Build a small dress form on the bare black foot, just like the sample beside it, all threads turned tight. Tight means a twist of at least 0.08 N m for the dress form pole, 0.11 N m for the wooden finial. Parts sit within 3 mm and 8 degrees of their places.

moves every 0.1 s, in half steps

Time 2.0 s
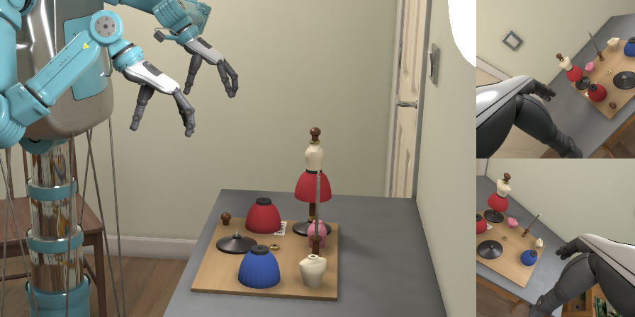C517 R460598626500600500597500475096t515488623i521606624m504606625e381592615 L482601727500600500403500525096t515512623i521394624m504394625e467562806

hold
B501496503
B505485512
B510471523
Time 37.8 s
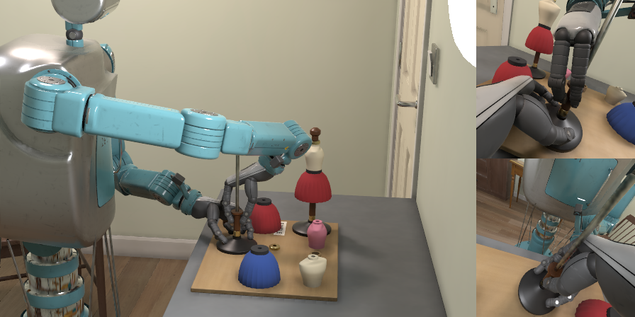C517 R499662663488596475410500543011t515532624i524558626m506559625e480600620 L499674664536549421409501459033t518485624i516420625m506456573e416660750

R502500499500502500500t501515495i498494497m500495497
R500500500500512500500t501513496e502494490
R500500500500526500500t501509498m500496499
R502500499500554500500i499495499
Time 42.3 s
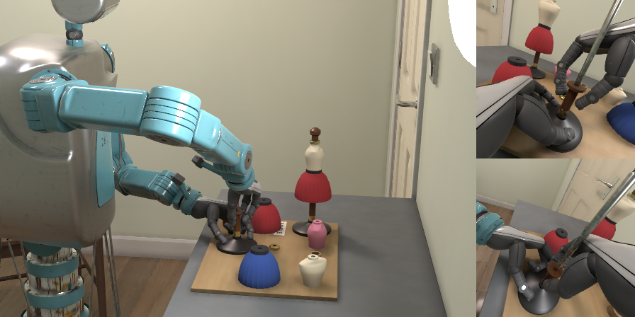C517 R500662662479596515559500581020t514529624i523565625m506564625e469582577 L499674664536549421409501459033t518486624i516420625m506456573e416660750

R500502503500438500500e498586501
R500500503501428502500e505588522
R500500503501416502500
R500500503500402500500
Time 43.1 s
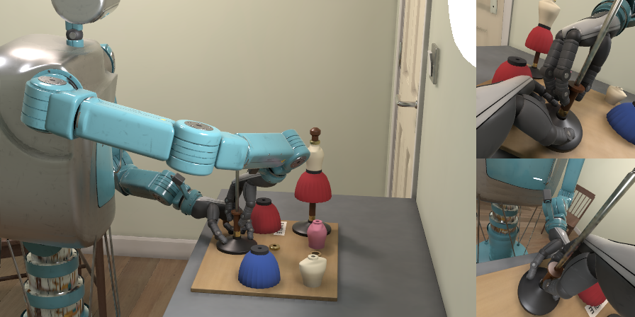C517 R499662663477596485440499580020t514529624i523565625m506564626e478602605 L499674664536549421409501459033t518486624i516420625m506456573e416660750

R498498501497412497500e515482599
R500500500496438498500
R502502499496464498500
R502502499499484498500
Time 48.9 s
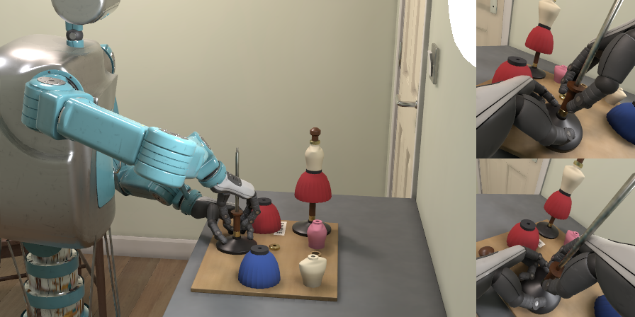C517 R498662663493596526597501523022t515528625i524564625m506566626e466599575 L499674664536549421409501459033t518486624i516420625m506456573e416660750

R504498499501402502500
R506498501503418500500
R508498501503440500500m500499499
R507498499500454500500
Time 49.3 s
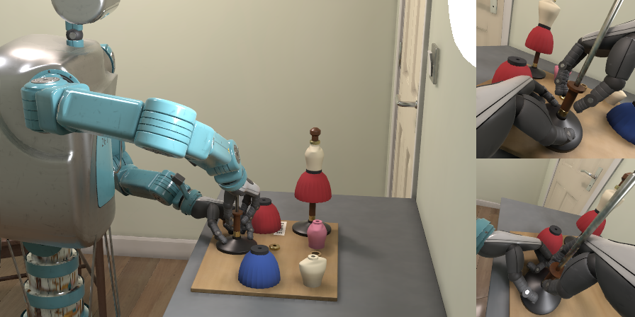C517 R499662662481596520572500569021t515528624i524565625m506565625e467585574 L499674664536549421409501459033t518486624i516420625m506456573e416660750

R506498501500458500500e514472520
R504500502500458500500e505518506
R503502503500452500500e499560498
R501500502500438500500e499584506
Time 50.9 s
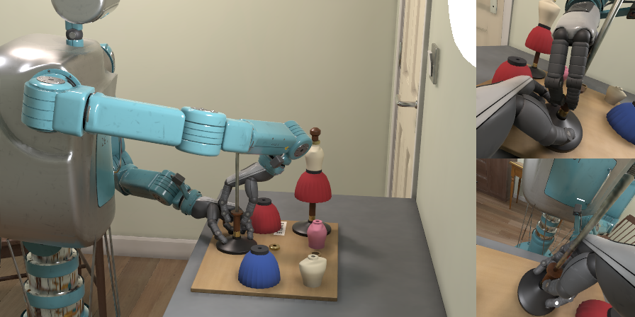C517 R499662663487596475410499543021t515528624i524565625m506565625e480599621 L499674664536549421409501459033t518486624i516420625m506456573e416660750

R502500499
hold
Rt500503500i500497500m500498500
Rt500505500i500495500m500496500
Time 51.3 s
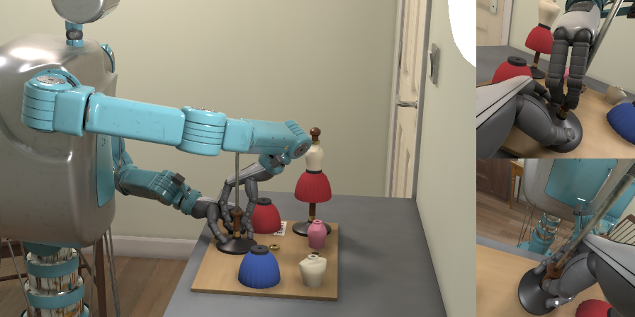C517 R499662663488596475410500543019t515530624i524563625m506564625e480599621 L499674664536549421409501459033t518486624i516420625m506456573e416660750

R502502499503500500500t500505500i500495500m500496500
Rt500505500i500495500m500496500
Rt500502500i500495500m500496500
R500500500t500499500i500495500m500496500
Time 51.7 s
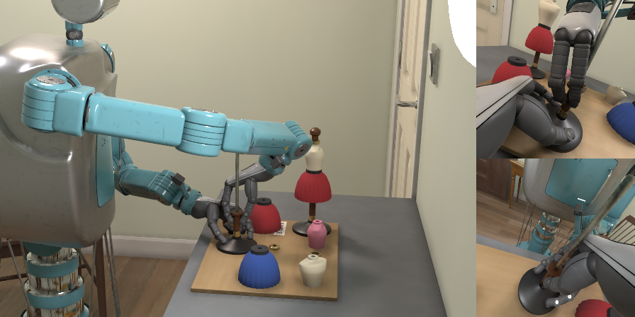C517 R499662663488596476410499543011t515533625i524558626m506559625e480599621 L499674664536549421409501459033t518486624i516420625m506456573e416660750

Rt501504499i500498499m500499500
Rt501511497i499496498m500498499
R502500499500502500500t502517495i498494497m500496497
R502500499500514500500t502517494i498493497m499494496
R502500499500530500500i498492498m499493497
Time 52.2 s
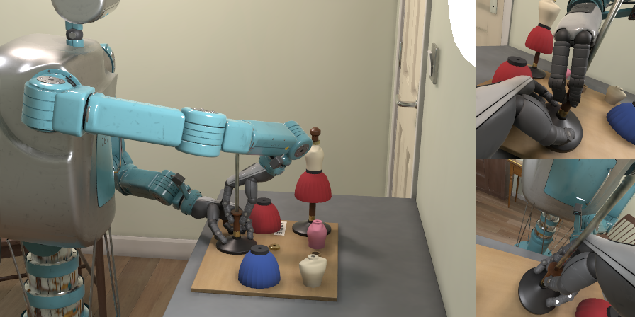C517 R499662663487596476411500546008t515535624i524558625m506559625e480599619 L499674664536549421409501459033t518486624i516420625m506456573e416660750

R502500499500556500500
R503500497500580500500e493500410
R503500495500598500500i499492497
R503500495500608500500e469494375
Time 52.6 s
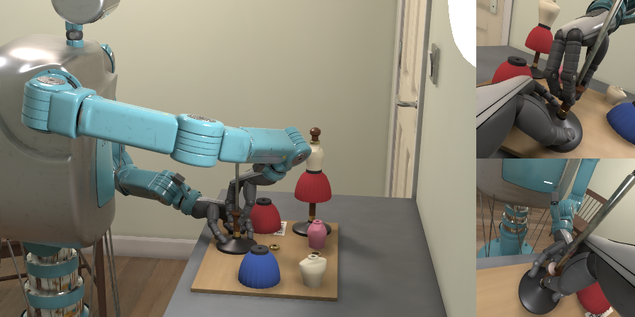C517 R499662663477596485446500584008t514535624i524557626m506558625e478600602 L499674664536549421409501459033t518486624i516420625m506456573e416660750

R503502495501612502500
R501502494503610500500e455478389
R501500494502596499500
R500500497500582500500e474454444
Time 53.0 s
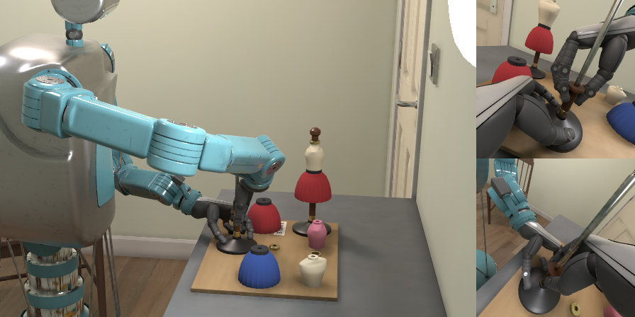C517 R499662662473596503512500599008t514535624i525557625m506558625e470595580 L499674664536549421409501459033t518486624i516420625m506456573e416660750

R500502497500574500500
R500500497503564500500
R499500498503554500500e493462488
R499500498501550502500
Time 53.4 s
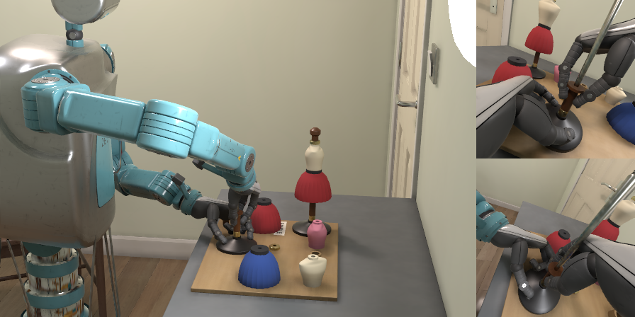C517 R499662662479596516558500582008t515535624i525557625m506558625e467586575 L499674664536549421409501459033t518486624i516420625m506456573e416660750

R497500500501550502500
R497502500500558503500
R497502500498574501500
R497502500500590500500
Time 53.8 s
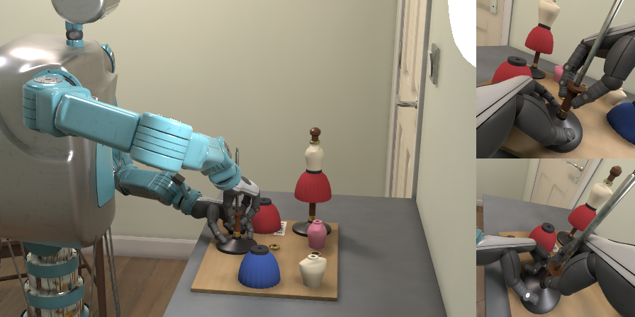C517 R499662662487596523588501547008t514535624i525557625m506559625e465593572 L499674664536549421409501459033t518486624i516420625m506456573e416660750

R497502500502602499500e512570534
R497500500502610499500
R498500501500608500500e537556586
R498500501499598498500t507514496m500492496
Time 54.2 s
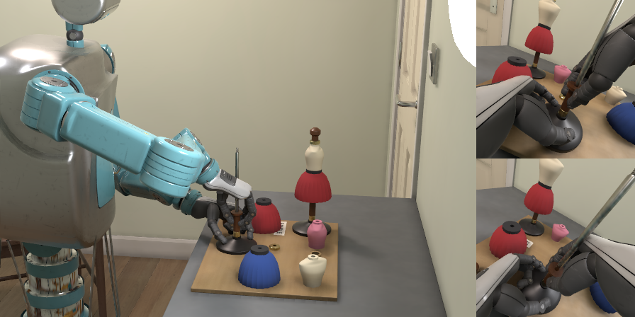C517 R499662662506596527597500476007t510536623i525557625m506559625e469606583 L499674664536549421409501459033t518486624i516420625m506456573e416660750

R498500501499572498500
R500500500499548498500t510514496i497492497
R500500500500526500500e509510529
Rt512514496
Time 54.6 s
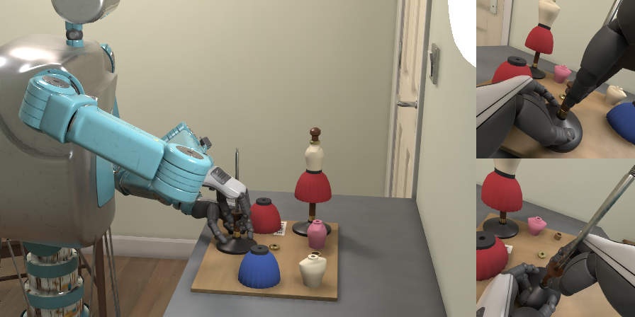C517 R499662662517596523581500442006t509536623i524557625m506558625e472612594 L499674664536549421409501459033t518486624i516420625m506456573e416660750

R501500502498502501500
hold
Rt513515496i498491497
Rt507507498i499495498m500496498
R503502500t499500500i500499500m500499500
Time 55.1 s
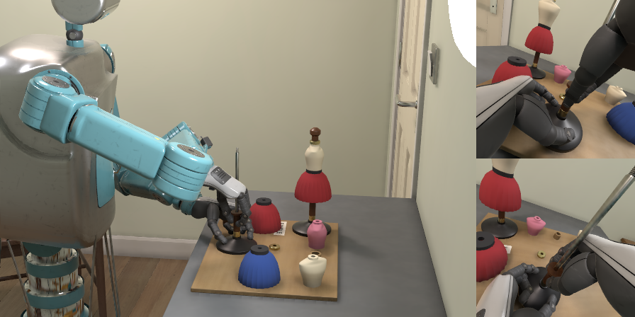C517 R499662662516596522581500441008t511535624i524558625m506558625e472612594 L499674664536549421409501459033t518486624i516420625m506456573e416660750

R503502500500492500500t499499500i500501500m500501500
R502502499500478500500t499499500i500502500m500502500
R502502499498454501500t500499500i500502500m500503500
R504502499498426501500t500498500i500503500m500503500e477460425
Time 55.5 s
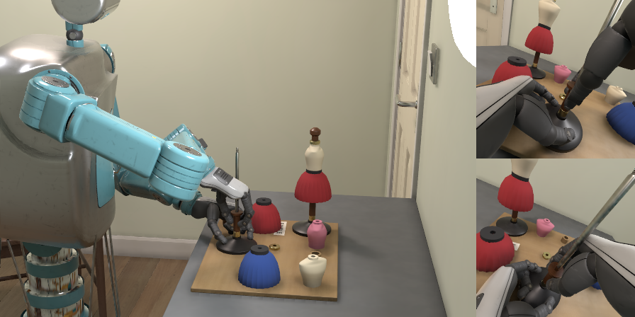C517 R499662662512596524590500456012t509533624i524559625m506561625e471610589 L499674664536549421409501459033t518486624i516420625m506456573e416660750

R506500498500402500500t503495500i500505500m500505500
R506500498500388500500t504496500e462438410
R503502497501390502500t504498500m500502500
R504500499501400502500t503499500
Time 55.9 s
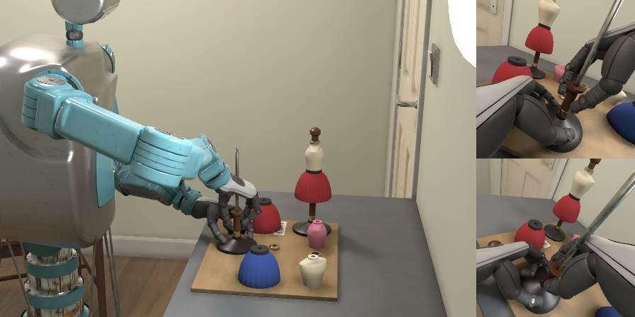C517 R498663662490596525593500536021t513529624i524564625m506565625e465598573 L499674664536549421409501459033t518486624i516420625m506456573e416660750

R504498502501414502500e507428496
R506496501503436500500
R508496501503458500500
R506500501502478499500
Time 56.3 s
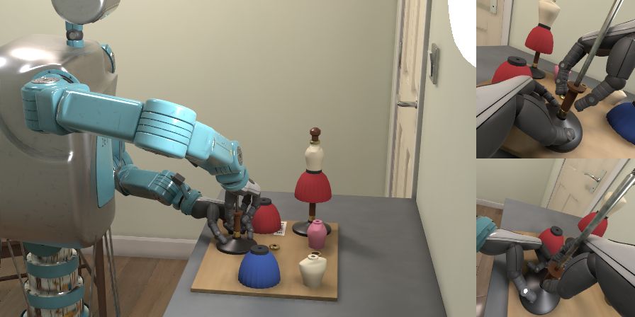C517 R499662662481596520570499571021t515529624i524564625m506565625e467586574 L499674664536549421409501459033t518486624i516420625m506456573e416660750

R503500500
hold
hold
Ri500499500
R500502500500500503500t500504500i500495500m500496500
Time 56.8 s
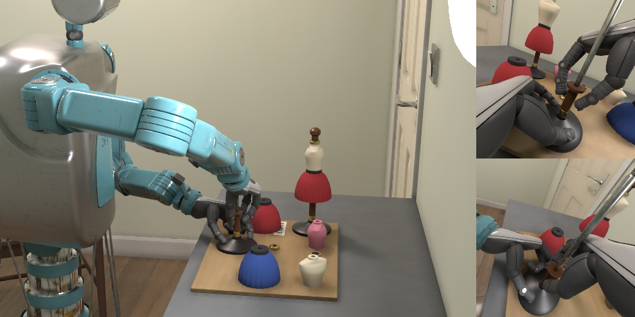C517 R499662662481596519569499572021t515529624i524564625m506565625e467585575 L499674664536549421409501459033t518486624i516420625m506456573e416660750

hold
Ri500494500m500496501
Rt500503501i500494500m500496501
Rt500503500i500494500m500495500
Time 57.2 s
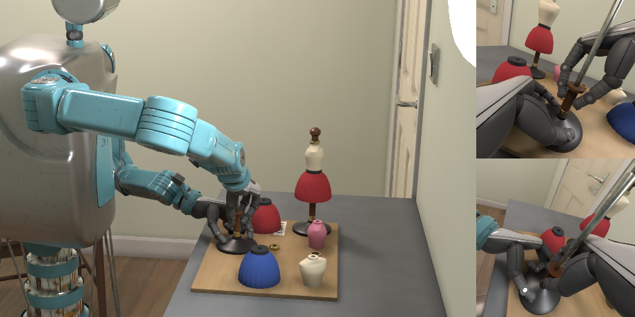C517 R499662662480596519569500572012t515532624i524558626m506560626e467585575 L499674664536549421409501459033t518486624i516420625m506456573e416660750

Rt500499500i499499500m500494500
Rt501507498i498495498m500497498
Rt502519494i497490496m500493496
Rt503529488i497485494m499488493
Rt503529488
R500500500500510500500t503526489
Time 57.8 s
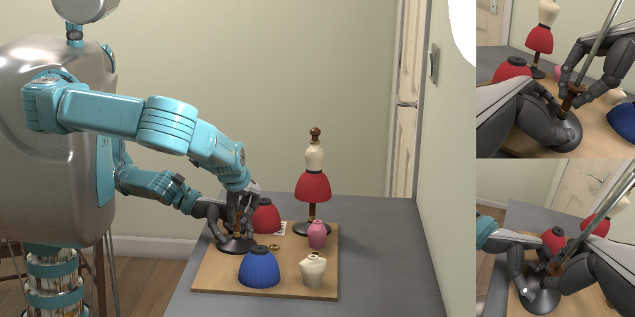C517 R499662662480596519569500572007t515534624i524556625m506558625e467585575 L499674664536549421409501459033t518486624i516420625m506456573e416660750

R499500498498524501500
R497502497498546501500i497487495
R497502497500566500500t504528488i496486494m499486493
R497502497502584499500t506529487i496485494m499485492e493564501
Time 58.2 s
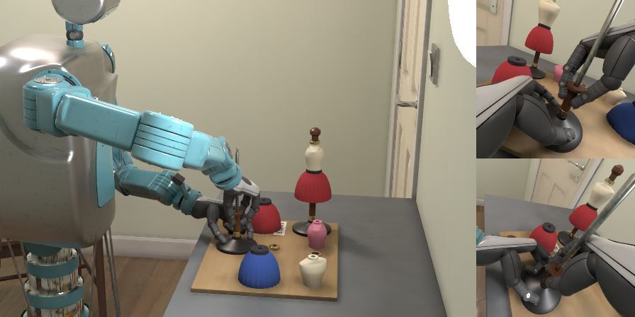C517 R499662663486596523587501549006t511536623i524555625m506559626e465593572 L499674664536549421409501459033t518486624i516420625m506456573e416660750

R500500497502596499500m500484492
R500500497502594499500t509528488
R499500498502586499500e526544556
R497500500502564499500t512526489i496487494m497485492
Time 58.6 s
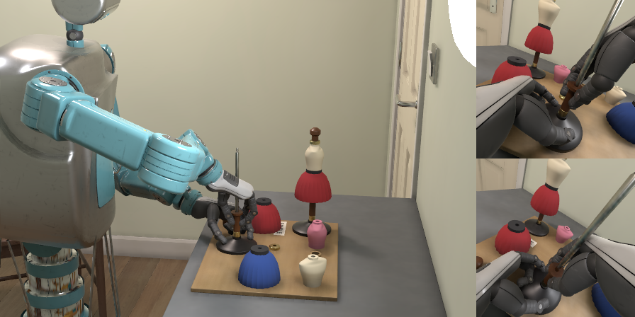C517 R499662662503596527599501487006t508536623i525554625m509559626e468604580 L499674664536549421409501460033t518486624i516420626m506456573e416660750

R499500498502542499500t514528488i496486494m496483491
R499500498502522499500t515528488
Rt516528488
Ri495485494m501486493
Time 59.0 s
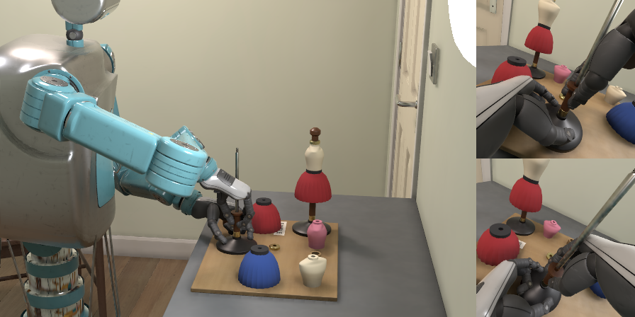C517 R499662662508596527595501468004t508537623i526554625m504557625e470606585 L499674664536549421409501460033t518486624i516420626m506456573e416660750

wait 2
Rt509516495i495491496m501492496 Li499499500
Rt500501500i499499500m499499500 Lt497503500i499498500m500500501
Rt499499500i499500500m499501500 Lt497504500i499496500
R500498500t500499500i500500499m499502500 L500506503t497505500m500500501
R497496490t501498500i500501499m500503500 L497496505t496506500i498495500m500500501
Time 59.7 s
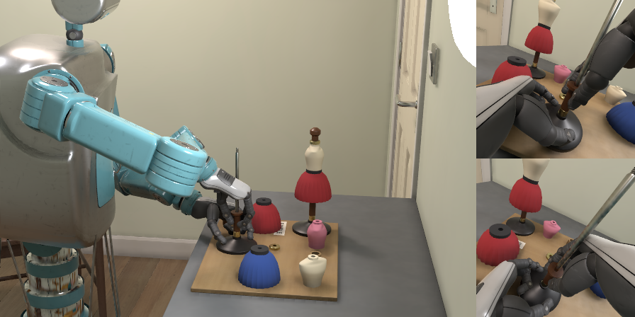C517 R499662662508596527595501468008t507535623i527557626m504558625e470606585 L499675664536549421409501459035t518488624i516418626m506456574e416660750

R492490475t501498500i500502500m500503500 L496484511i498495500e507498515
R490482459497498500500t503492500i499510500m500508500 L489476525t497503500i499498500e501494530
R493476451497496500500t505487501i497514499m501513500 L481474539t500501500e492492543
R512470451496488501500t505483501i499520499m502517500 L475480552t501499500i501501500
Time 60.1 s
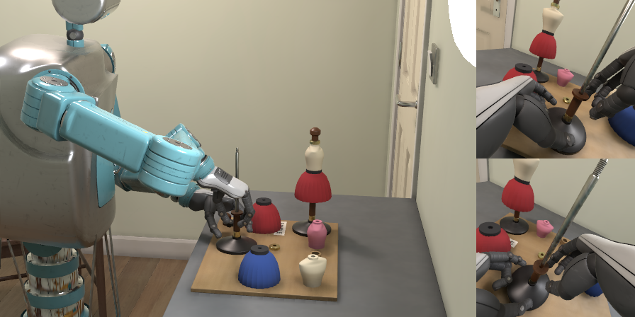C517 R497659656509596526595500469019t509530623i526564625m504564625e467603578 L497671667536550421409501459042t514492624i515414626m506456574e415659755

R534470451494480502500t504482501i498518500m502518500 L477482553
R559470443490470503500t502482500i499516500m501518500e467446447 L482478544i500501500
R578472431485462504500t502486500i499512500m501513500e465446451 L486468533500502500500
R590480420483456501500e466456458 L501460523505508503500
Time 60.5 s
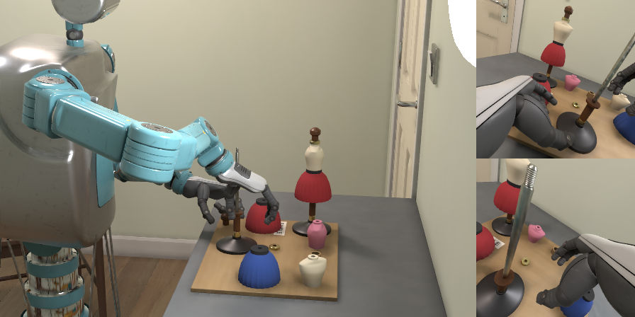C517 R508652643501598520599501489068t514506624i524588625m506589625e460593567 L492665678535550421409501460041t515492624i515415626m506456574e412657765

R593492415483452498500e472466469 L518454516512520505500
R595504414483450498500 L540452517528538508500
R593512415482452497500 L553452523542556510500
R582520427485458494500 L565454529552570506500
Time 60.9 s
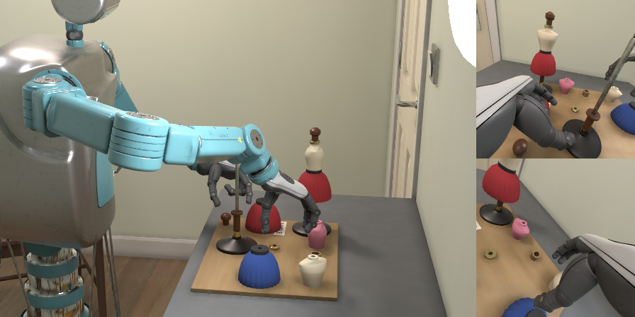C517 R525652627497600509598501519074t515502624i524591625m507591625e456588563 L497657681518562424403501478041t515492624i515415626m506456574e435646776

R567524440488464495500 L571458532555574501500
R545524457491474495500 L568460532555574494500
R528516474493484495500 L563466529549570488500
R513510487496492498500 L549476522538558487500
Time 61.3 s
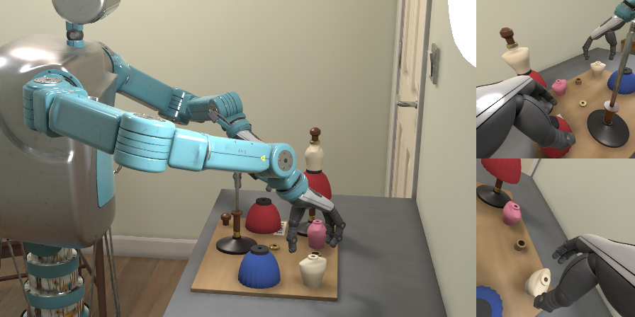C517 R537657615499600501592500540074t515502624i524591625m507591625e458589565 L510650689486587453404501529041t515491624i515415626m506456574e459621781

L536490515527542488500
L520508509516526492500
L508518504509512495500
L501514502503504497500
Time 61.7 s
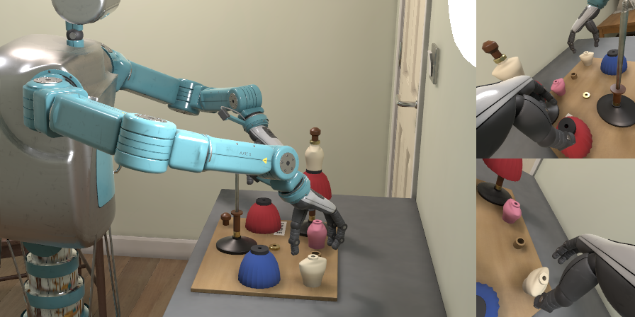C517 R538657614499600500591501542074t515502624i524591625m507591625e459590565 L516650692483595474416500554041t515491624i515415626m506456574e464616779

L500506500
hold
hold
L500512500t500496500i500504500
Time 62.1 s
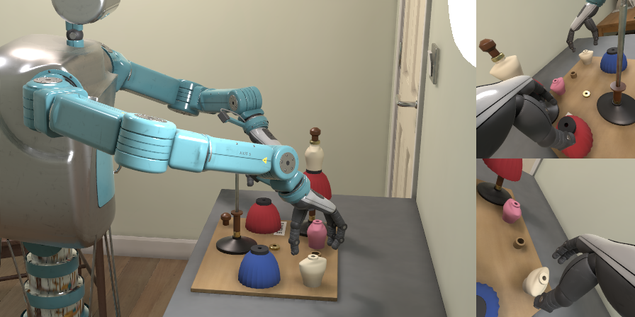C517 R538657614499600500591500542074t515502624i524591625m507591625e459590565 L516651692484595474416501555041t515491624i515415626m506456574e464617779

L500524500
L500534500501498502500t500496500i500504500
L500538500t500496500i500503500
L499536498t500494499i501507499m500500499
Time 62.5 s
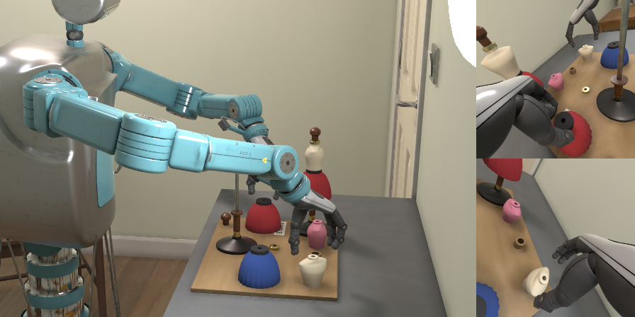C517 R538657614499600500591501542074t515502624i524591625m507591625e459590565 L516657693483595474416500554034t515487624i515420626m506456574e463619778

L499528498t499500500i500501500m501500500
L500516500t500501500m500500501
L500506500t500501500m500500501
hold
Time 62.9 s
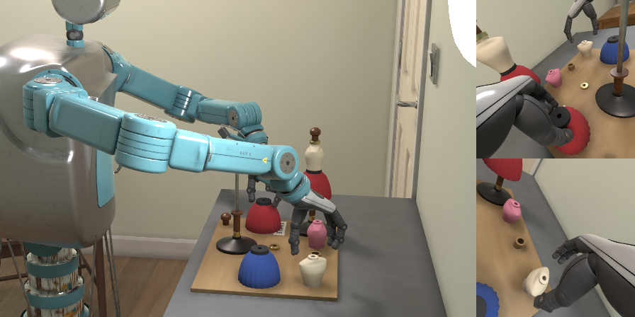C517 R538657614499600500591501542074t515502624i524591625m507591625e459590565 L516661692483595474416500554031t515485624i515421626m506456575e462621778

hold
Lt500495500i500505500
hold
Lt500495500i500506500
Lt500496500i500506500
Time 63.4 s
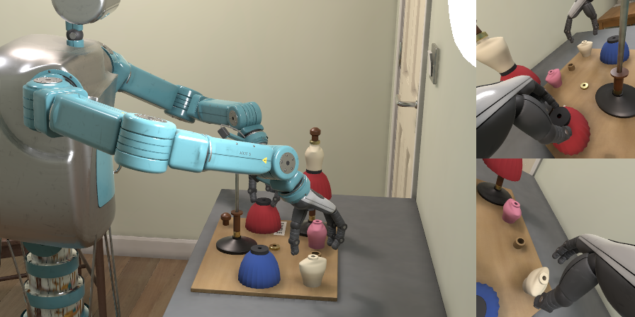C517 R538657614499600500591501542074t515502624i524591625m507591625e459590565 L516661692483595474416500554023t515480624i515427626m506456575e462621778

Lt500496500i500506500
Li500503500
L500500500t500499500i500504499m500500499
Lt500493499i501510498m500500497
Lt501487497i502516496
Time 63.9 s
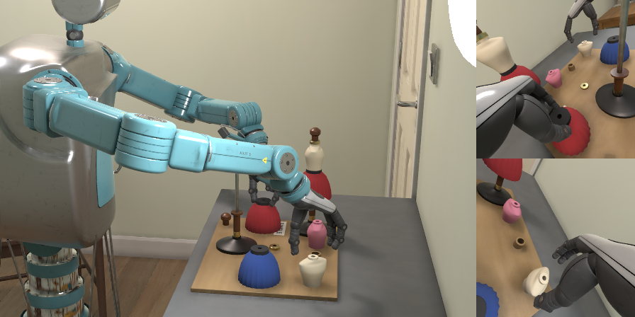C517 R538657614499600500591501542074t515502624i524591625m507591625e459590565 L516661692483595474416500554021t515479624i515430626m506456574e462621778

L500498500t501484497i502516496m500500497
L500490500t501483496i502516496m500500497
L500480500m500500497
L500462497m500500497
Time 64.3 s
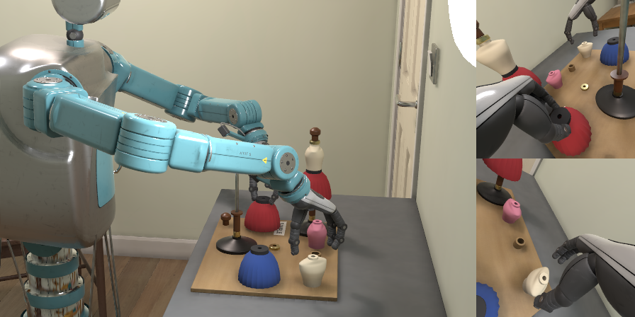C517 R538657614499600500591501542074t515502624i524591625m507591625e459590565 L516660692483595474416500554019t515477624i515431625m507456570e463620778

L498442494m500500497
L494418487e520462499
L490402482t501485497m500500497e526454494
L486388477e531450487
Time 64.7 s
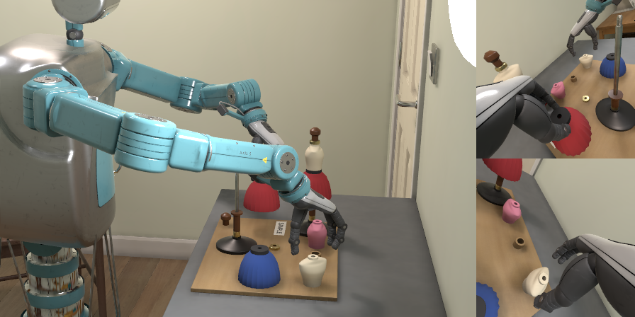C517 R538657614499600500591500542074t515502624i524591625m507591625e459589565 L515643690484595474416500554018t515477624i515431626m507456566e467613777

L485380473m500500497e535446479
L484374472e537440472
L482376468e536436468
L480380467m500499499
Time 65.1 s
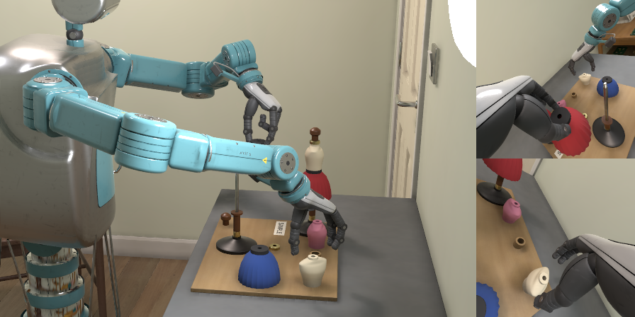C517 R538657614499600500591501542074t515502624i524591625m507591625e459589565 L512621685483595474416500554019t516477624i515431626m507456564e474601772

L479384463
L478398461
L478418461
L479444463
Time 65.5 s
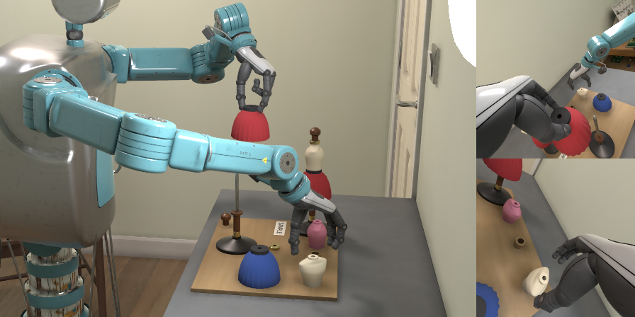C517 R538657614499600500591501542074t515502624i524591625m507591625e459589565 L507597676483595474416500554019t516477624i515431626m507455563e479589763

L479466463
L477488457
L475504454
L476518458
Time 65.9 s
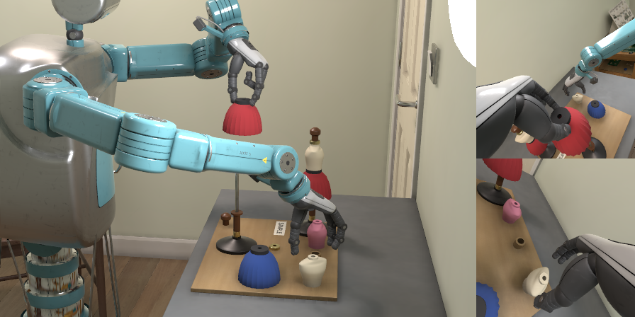C517 R538657614499600500591501542074t515502624i524591625m507591625e459589565 L502593667483595474416500554019t516477624i515431626m507455563e481585756

L482526466
L489528481
L495522491
L499514498
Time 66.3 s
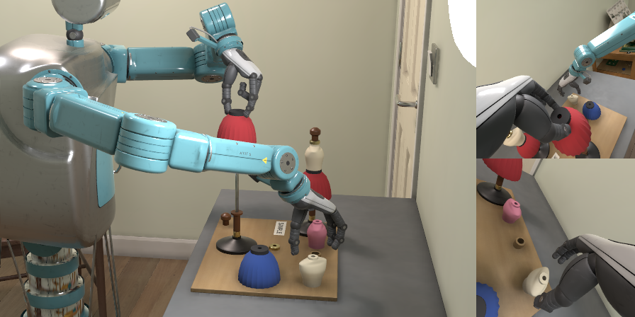C517 R538657614499600500591501542074t515502624i524591625m507591625e459589565 L499598663483595474416500554019t516477624i515431626m507455563e482588753

L500504500500502500500
L501500502
hold
hold
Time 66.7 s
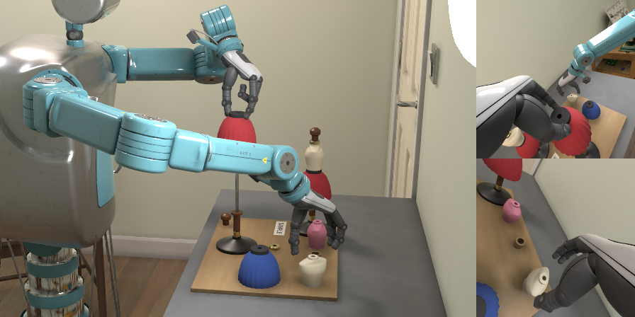C517 R538657614499600500591501542074t515502624i524591625m507591625e459589565 L499599663483595474416500555019t516477624i515431626m507455563e482588753

L500502500500500497500
L500506500501500494500
L498508501
L498510501499500498500
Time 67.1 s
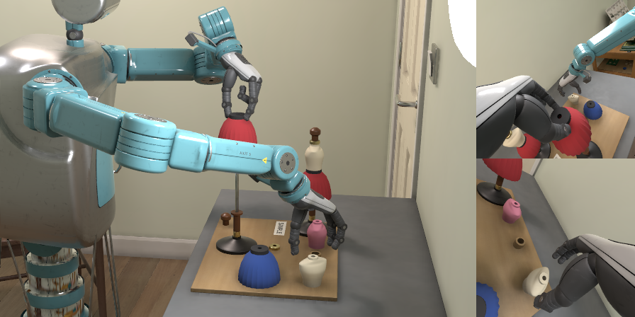C517 R538657614499600500591501542074t515502624i524591625m507591625e459589565 L499600663485596475416502555019t516477624i515431626m507455563e482589753

L500512500
L500516500
L500516500
L500516500
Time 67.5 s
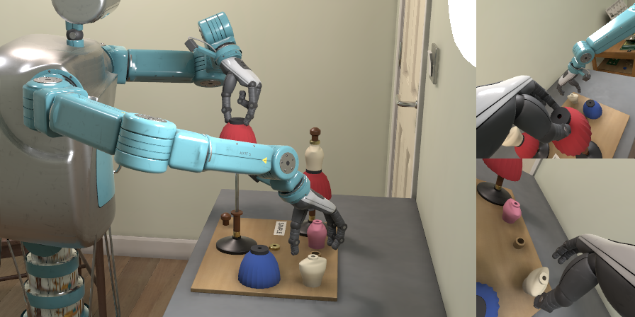C517 R538657614499600500591501542074t515502624i524591625m507591625e459589565 L499603663486595474416502555019t516477624i515431626m507455563e482591754

L500514500
L500510500
hold
hold
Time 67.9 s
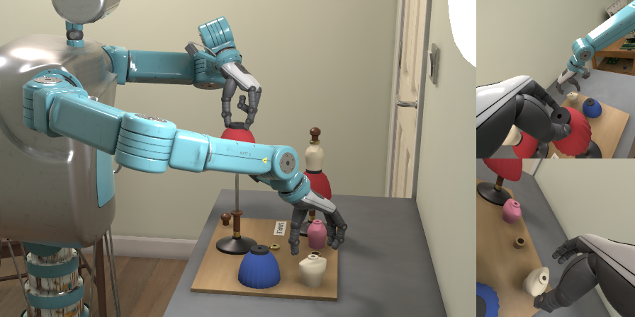C517 R538657614499600500591501542074t515502624i524591625m507591625e459589565 L499605663486595474416502555019t516477624i515431626m507455563e481592755

L500500500
Lt500485496
hold
L500506500e500496503
L500514500
L500530500
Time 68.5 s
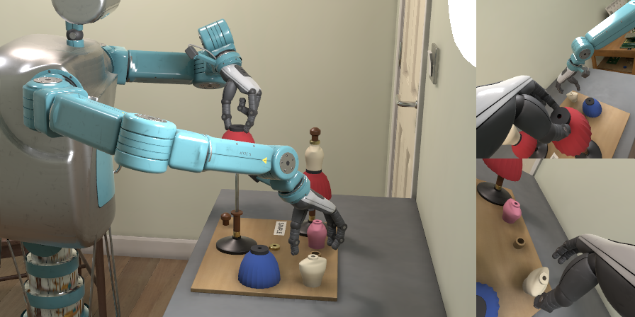C517 R538657614499600500591501542074t515502624i524591625m507591625e459590565 L499607663486596474416502555019t515477624i515431626m507455563e481592755

L500548500
L500560500
L500564500
L500562500
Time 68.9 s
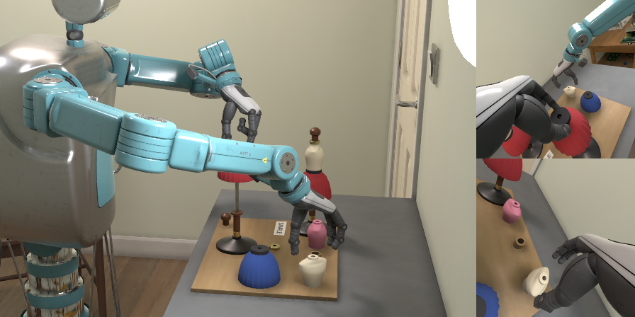C517 R538657614499600500591501542074t515502624i524591625m507591625e459589565 L499620663486596474416502555019t515477624i515431626m507455563e480600757

L498560501
L500556500
L500552500
L500548500
